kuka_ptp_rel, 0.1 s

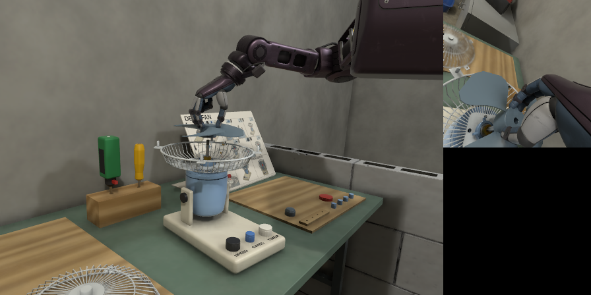R joints 41 66 -51 126 59 -59 15, 438 -183 277, 6 -4 -100, 77 64 2, 28, tips 12 17 104, 20 55 105, 6 60 106, -8 36 47, -18 35 43. Torso joints 788. Base. Camera 92 446 363, 43 -88 -20, -89 -45 4

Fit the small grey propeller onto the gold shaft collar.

PTP_REL {A1 -0.34, A2 0.00, A3 -0.11, A4 -0.13, A5 -0.32, A6 0.35, A7 -0.04}
GRIP(12.6)
